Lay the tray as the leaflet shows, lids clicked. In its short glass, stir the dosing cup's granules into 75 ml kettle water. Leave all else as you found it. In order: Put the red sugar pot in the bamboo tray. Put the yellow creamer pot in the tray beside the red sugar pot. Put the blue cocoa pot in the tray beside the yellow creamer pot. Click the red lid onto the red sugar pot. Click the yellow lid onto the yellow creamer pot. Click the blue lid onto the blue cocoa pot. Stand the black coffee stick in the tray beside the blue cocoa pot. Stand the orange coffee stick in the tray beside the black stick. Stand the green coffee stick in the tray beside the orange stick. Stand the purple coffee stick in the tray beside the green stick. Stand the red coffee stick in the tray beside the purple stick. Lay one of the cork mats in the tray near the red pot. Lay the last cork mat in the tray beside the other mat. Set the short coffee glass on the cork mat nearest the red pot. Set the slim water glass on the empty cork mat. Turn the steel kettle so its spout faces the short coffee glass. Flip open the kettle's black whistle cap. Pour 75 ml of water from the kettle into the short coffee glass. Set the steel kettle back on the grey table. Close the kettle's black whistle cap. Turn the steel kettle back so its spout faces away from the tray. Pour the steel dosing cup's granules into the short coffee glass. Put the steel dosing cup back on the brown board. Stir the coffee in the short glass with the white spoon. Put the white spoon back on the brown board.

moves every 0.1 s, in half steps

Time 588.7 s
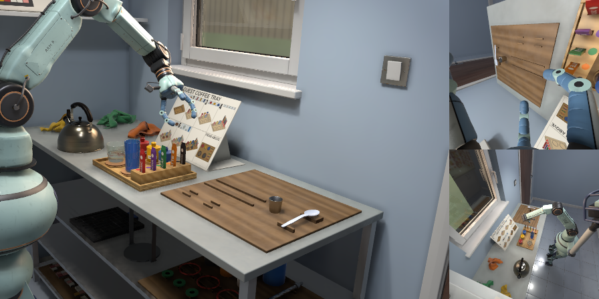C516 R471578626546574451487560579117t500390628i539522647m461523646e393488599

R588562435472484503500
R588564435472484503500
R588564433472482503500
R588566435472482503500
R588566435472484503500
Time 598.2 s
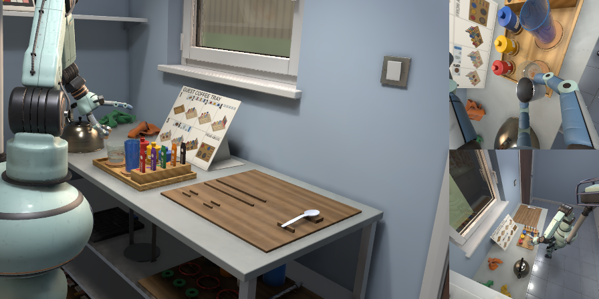C516 R396599659554582520424557470095t500390628i524514648m475514647e379486587

R498500500502498502500
R502500500
hold
hold
hold
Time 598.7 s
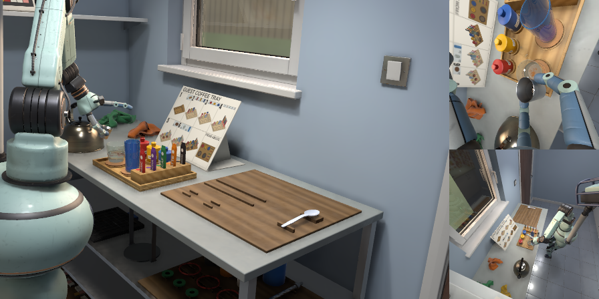C516 R397599659553582521424557470095t500390628i524514648m475514647e379485587

hold
hold
R502510502487498527500
R505520506475498553500
R513516509474498563500
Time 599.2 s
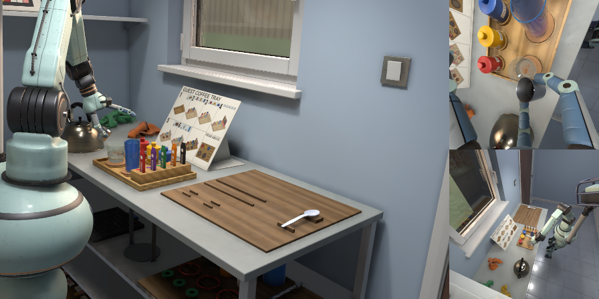C516 R397602659532594511413533464095t500390628i525514648m475514647e384485588

R515510509476500567500
R515508509476500569500
R515510511476500567500
R517512510476500565500
R517512508478500562500
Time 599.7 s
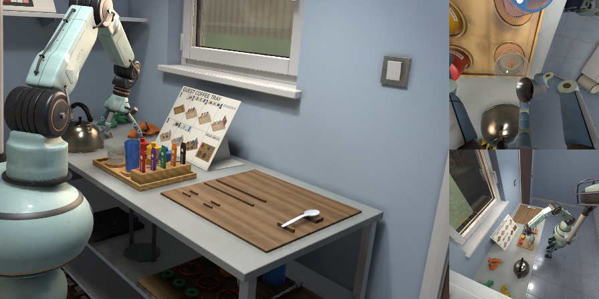C516 R400605661473595488412470464095t500390628i525514648m475514647e402495596

R515510507479500558500
R515506507481500556500
R515502505483502548500
R512502503486502538500
R508504503487500531500
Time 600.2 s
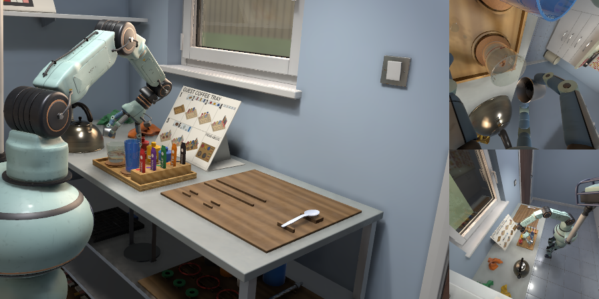C516 R402605662435572475434430472095t500390628i525514648m475514647e417515606

R506504503489500527500
R506504501490500525500
R506504501492500523500
R504504502492500521500
R502504502494500517500
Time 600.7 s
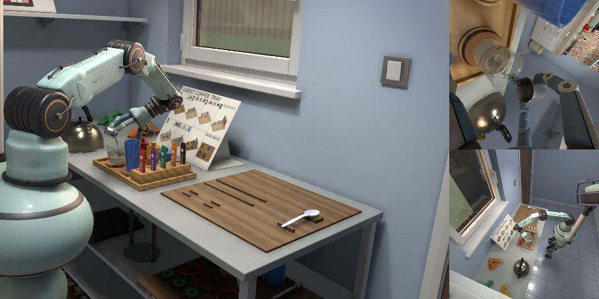C516 R403606662422554469450416479095t500390628i525514648m475514647e423529611

R504504502495500515500
R504502500495500515500
R502502500495500513500
R502502500497500508500
R500502500498502504500
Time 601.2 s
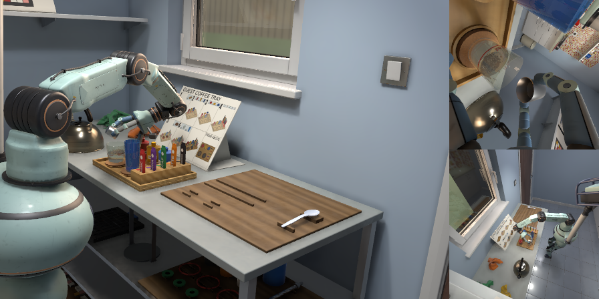C516 R404606662417545467459411482095t500390628i525514648m475514647e425538612

R500500500
hold
hold
hold
hold
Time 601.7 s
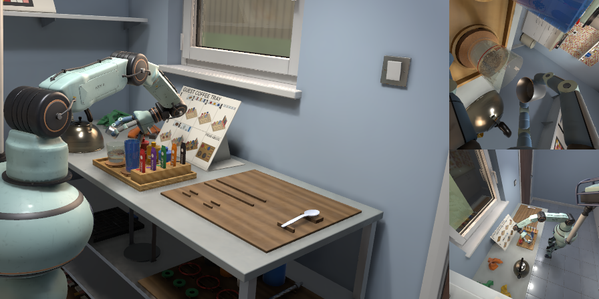C516 R404606662416544468460410482095t500390628i525514648m475514647e425538612

hold
hold
hold
hold
hold
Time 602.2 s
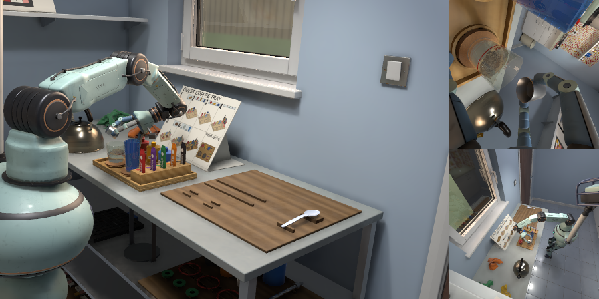C516 R404606662416544468460410482095t500390628i525514648m475514647e425538612

hold
hold
hold
hold
hold
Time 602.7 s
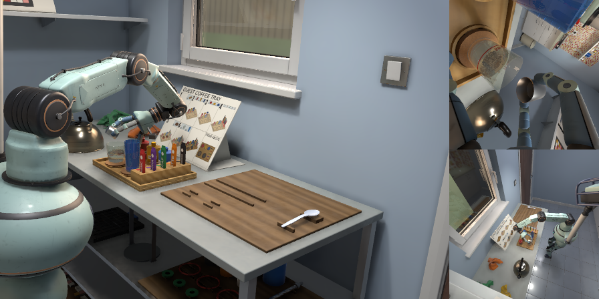C516 R404606662416544468460410482095t500390628i525514648m475514647e425538612

hold
hold
hold
hold
hold
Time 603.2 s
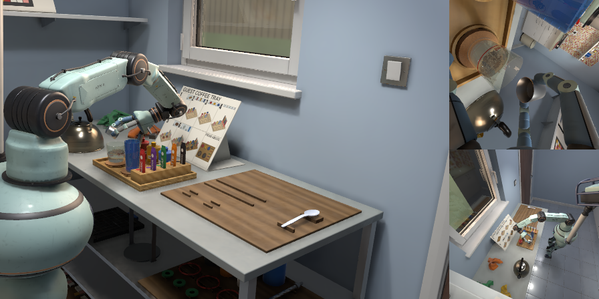C516 R404606662416544468460410482095t500390628i525514648m475514647e425538612

hold
hold
hold
hold
R496490498506500483500
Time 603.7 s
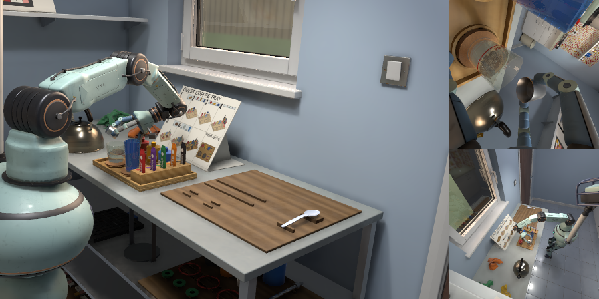C516 R404606662417545468458411482095t500390628i525514648m475514647e425538612

R490478497514500462500
R483470494521498446500
R483474492524498435500
R483476494526500431500
R481476492525500429500
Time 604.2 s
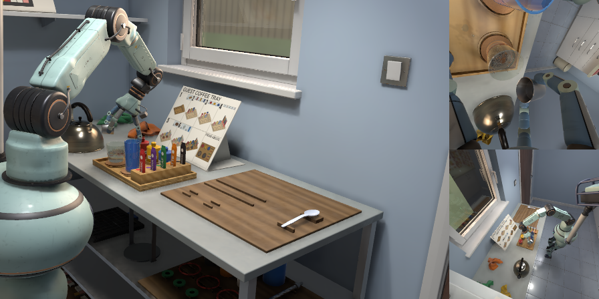C516 R400600661454587482419451467095t500390628i525514648m475514647e412505602

R481472492525500429500
R481466494527498429500
R481466494527498429500
R491468489524502435500
R533472471515510452500
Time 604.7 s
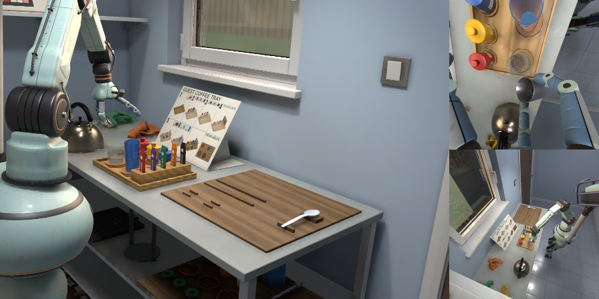C516 R399592658515599505408516464095t500390628i524514648m475514647e392483584

R582480450505518473500
R606484437502524482500
R610486435502526482500
R610486433500526482500
R608486435500524482500
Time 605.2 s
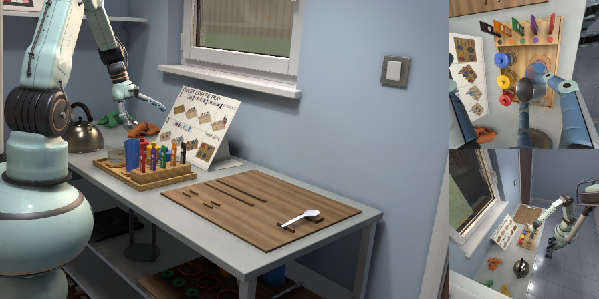C516 R427588641532595503407532485095t500390628i525514648m475514647e397476572

R608486435500526482500
R610488433498526482500
R610492435496526482500
R608496435496526482500
R608498435496524480500
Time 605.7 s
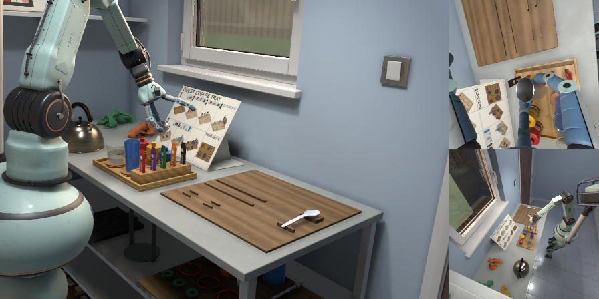C516 R457585623547588493412547506095t500390628i525514648m475514647e404474566

R612498433494526480500
R610500435494526482500
R612504435494526482500
R612508435494526480500
R610514435494526480500
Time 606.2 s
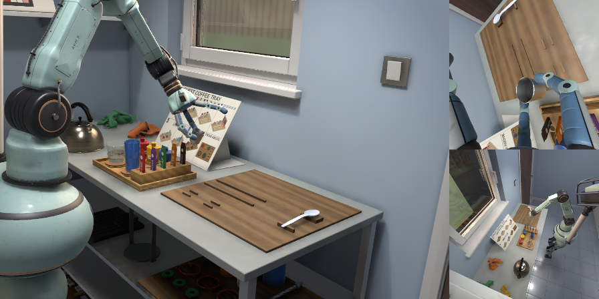C516 R484585607556580480423559522095t500390628i525514648m475514647e414477566

R608524435492526483500
R608536435490526483500
R606548437490526483500
R601556442490526483500
R599562442489526485500
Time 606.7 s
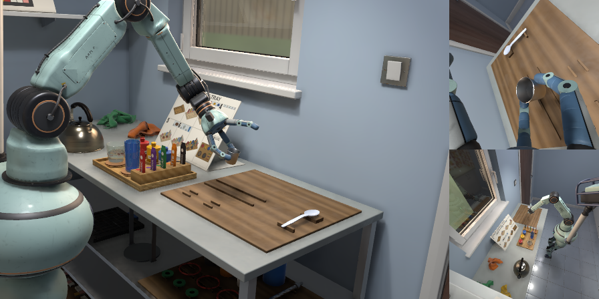C516 R515597589560568458441573535095t500390628i525514648m475514647e432489573

R597564442489526485500
R597566440489524485500
R597566440489524485500
R597566442491524485500
R591564445491524485500
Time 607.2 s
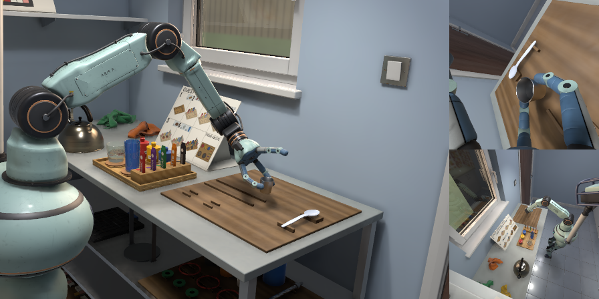C516 R542613573556556439459583539095t500390628i524514648m475514647e454514577

R555540465493514491500
R519516484
hold
hold
R502502500
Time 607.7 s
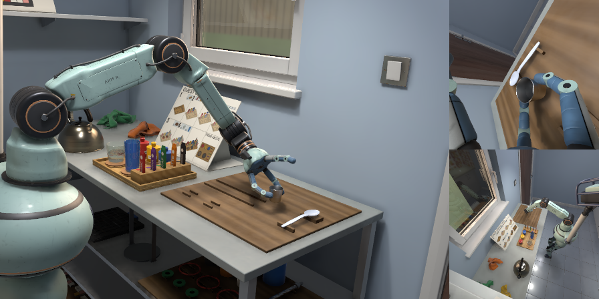C516 R546617570555553436463585538095t500390628i525514648m475514647e459523577

hold
hold
hold
hold
hold
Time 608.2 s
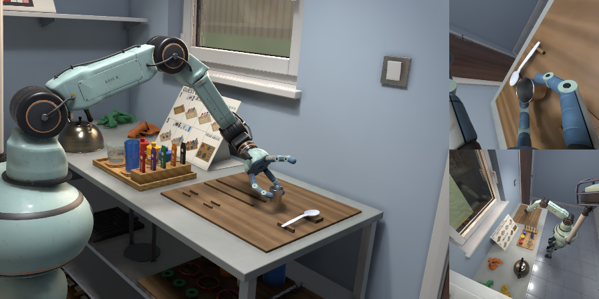C516 R546617570555553436463585538095t500390628i525514648m475514647e459523577

hold
hold
hold
hold
hold
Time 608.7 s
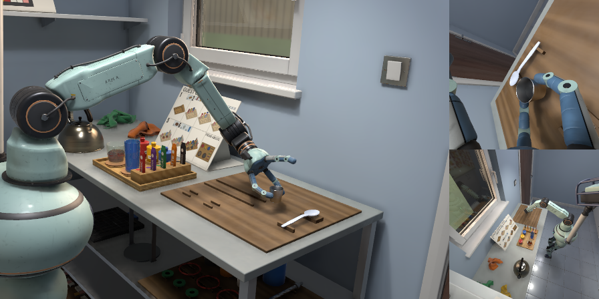C516 R546617570555553436463585538095t500390628i524514648m475514647e459523577

hold
hold
hold
hold
hold
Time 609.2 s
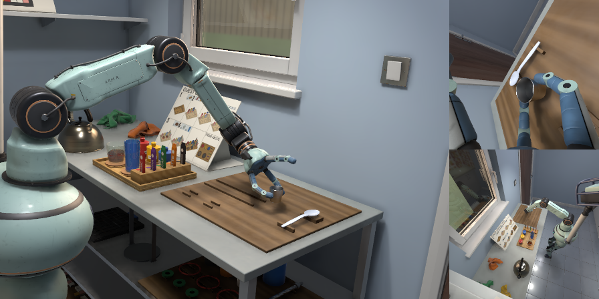C516 R546617570555553436463585538095t500390628i524514648m475514647e459523577

R500524500
R498544502
R500542502
R500526500
R498514498
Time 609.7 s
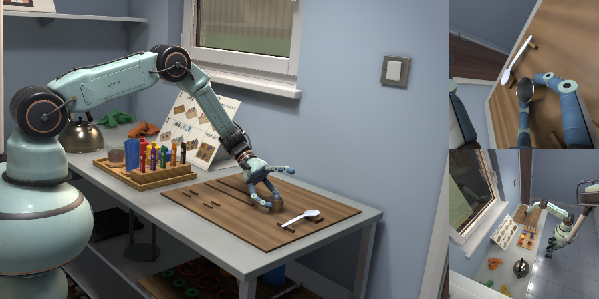C516 R546625570555553436463585538095t500390628i525514648m475514647e461529578

R500504500
hold
hold
hold
hold
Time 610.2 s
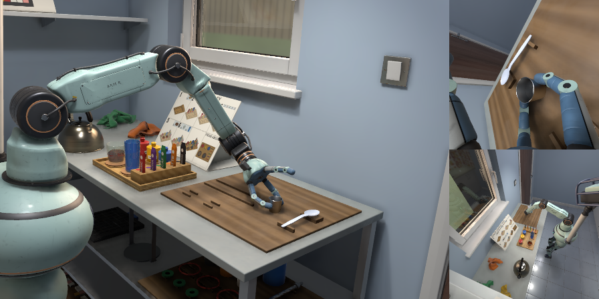C516 R546625570555553436463585538095t500390628i525514648m475514647e461529578

hold
Ri497500499m503500499
Ri504503500m496502500
Ri504502500
Ri504502499m496502499
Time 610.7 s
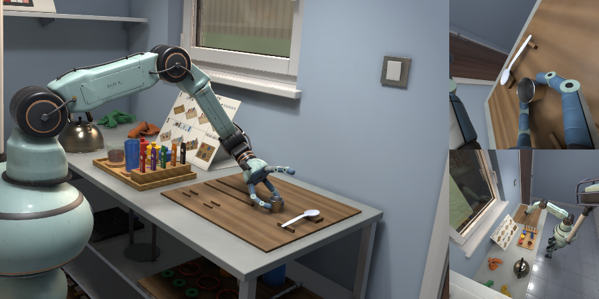C516 R546625570555553436463585538100t500390628i527516648m473516647e461529578

Ri504502500m496503500
Ri504503500m495503500
Ri504503500m495503500
Ri504503499m495503500
Ri504502499
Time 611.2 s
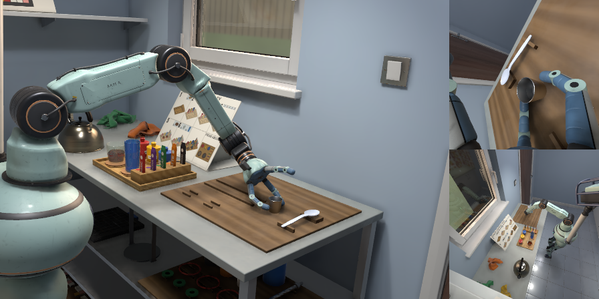C516 R546625570555553436463585538110t500390628i533520647m466520647e461529578

Rm498501500
Ri502501500
hold
hold
hold
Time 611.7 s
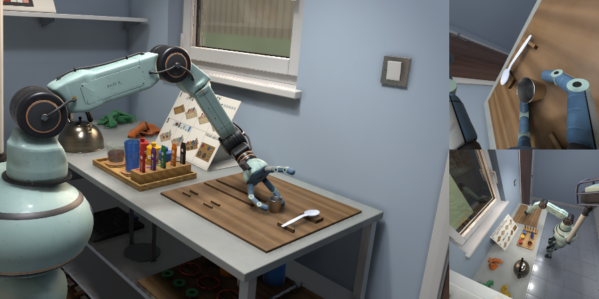C516 R546625570555553436463585538112t500390628i536521647m465521647e461529578

hold
hold
R500496500
R500472500
R500444500
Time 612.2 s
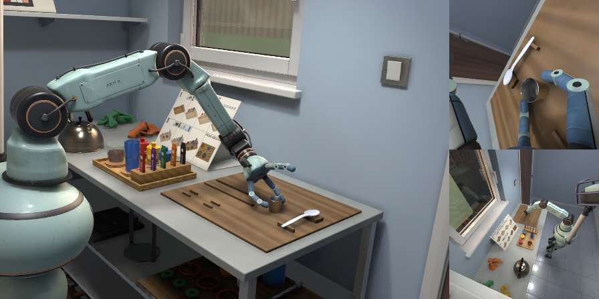C516 R546623570555553436463585538112t500390628i536521647m465521647e461527578

R498432500500502500500
R500434500
R500462500
R500486500
hold
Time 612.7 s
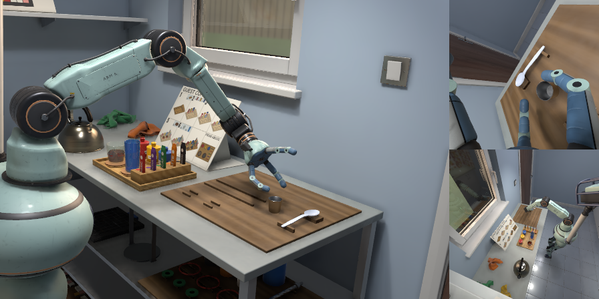C516 R546610570555553435464585539112t500390628i536521647m465521647e458519576

hold
hold
hold
hold
hold
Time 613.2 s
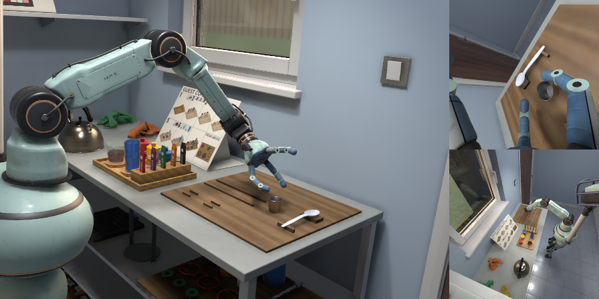C516 R546610570555553435464585539112t500390628i536521647m465521647e458519576

hold
hold
hold
hold
hold
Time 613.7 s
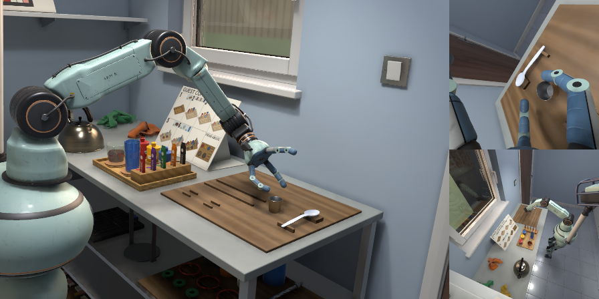C516 R546610570555553435464585539112t500390628i536521647m465521647e458519576

hold
hold
hold
hold
hold
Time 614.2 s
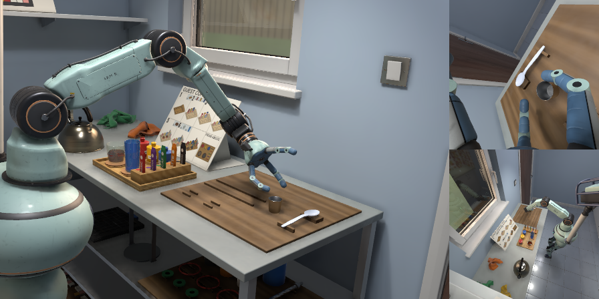C516 R546610570555553435464585539112t500390628i536521647m465521647e458519576

hold
hold
hold
hold
hold
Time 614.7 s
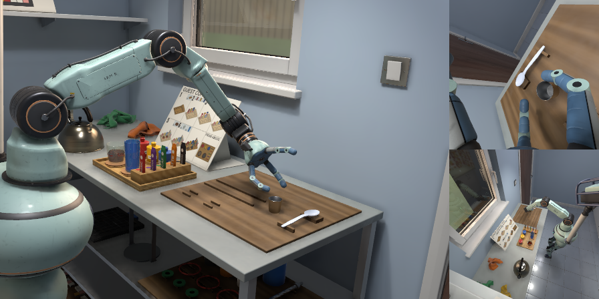C516 R546610570555553435464585539112t500390628i536521647m465521647e458519576

hold
Ri496498500m504497500
Ri497498501m503498501
Ri497498501m503498501
Ri496498501m504498501
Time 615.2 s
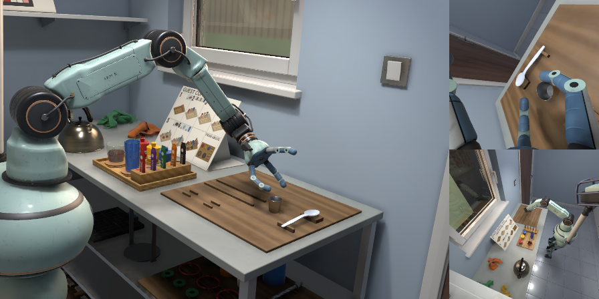C516 R546610570555553435464585539108t500390628i533519647m468519647e458519576

Ri496497500m505497500
Ri495497500m505497500
Ri495497499m505497499
Ri495497499m505497499
Ri495497499m505497499
